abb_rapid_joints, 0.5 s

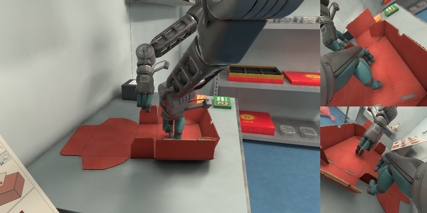R joints -28 23 -24 94 -121 50 87, 168 -116 912, 0 8 -100, 0 100 8, 18, tips 17 22 107, 17 68 108, 6 43 74, -10 40 66. L joints -10 32 -70 88 21 -20 -28, 73 31 874, 0 0 -100, -10 99 0, 69, tips 16 -3 124, 24 -90 125, 6 -83 124, -10 -40 65. Torso joints 709. Base. Camera 106 733 1254, 2 -94 -35, -100 -2 0
T_ROB_R: MoveAbsJ [-27.9,23.2,-23.5,94.2,-120.9,49.8,87.0], vmax, fine, tool0;
T_ROB_R: g_MoveTo 18.3;
T_ROB_R: Set_thumb [17.1,22.4,106.5];
T_ROB_R: Set_index [17.3,68.0,108.2];
T_ROB_R: Set_middle [6.3,43.3,74.0];
T_ROB_R: Set_ring [-10.0,40.2,65.7];
T_ROB_L: MoveAbsJ [-10.1,31.9,-70.5,88.5,21.0,-19.6,-28.1], vmax, fine, tool0;
T_ROB_L: g_MoveTo 68.9;
T_ROB_L: Set_thumb [16.2,-2.6,123.8];
T_ROB_L: Set_index [24.4,-89.8,124.7];
T_ROB_L: Set_middle [6.0,-83.2,123.9];
T_ROB_L: Set_ring [-9.9,-40.2,65.0];
Set_torso [709.4];
Set_base [0.0,0.0,0.0];

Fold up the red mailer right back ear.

T_ROB_R: MoveAbsJ [-26.9,22.7,-23.9,94.8,-125.3,50.6,90.7], vmax, fine, tool0;
T_ROB_R: g_MoveTo 7.4;
T_ROB_R: Set_thumb [17.9,28.9,106.6];
T_ROB_R: Set_index [18.6,57.6,108.3];
T_ROB_R: Set_middle [6.4,43.3,74.1];
T_ROB_R: Set_ring [-10.0,40.2,65.3];
T_ROB_L: MoveAbsJ [-9.0,31.2,-71.8,85.0,22.1,-17.0,-29.0], vmax, fine, tool0;
T_ROB_L: g_MoveTo 53.9;
T_ROB_L: Set_thumb [14.9,-8.1,124.0];
T_ROB_L: Set_index [23.6,-86.5,125.5];
T_ROB_L: Set_middle [6.0,-86.6,125.1];
T_ROB_L: Set_ring [-9.8,-40.2,64.3];
Set_torso [708.0];
